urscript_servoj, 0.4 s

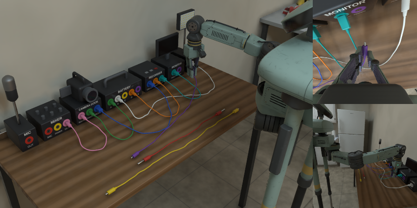R joints 61 99 -83 79 98 -99 35, 772 -206 69, -1 1 -100, -26 -97 0, 12. Torso joints 577. Base. Camera -234 967 905, 61 -57 -55, -68 -73 0
servoj([1.0657, 1.7291, -1.4446, 1.3859, 1.7162, -1.7319, 0.6025])
rq_move(229)
set_torso([0.577])
set_base([0.000, 0.000, 0.0000])

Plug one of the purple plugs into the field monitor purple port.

servoj([0.9478, 1.7036, -1.4688, 1.1728, 1.6570, -1.7132, 0.2381])
rq_move(255)
set_base([0.000, 0.000, 0.0002])
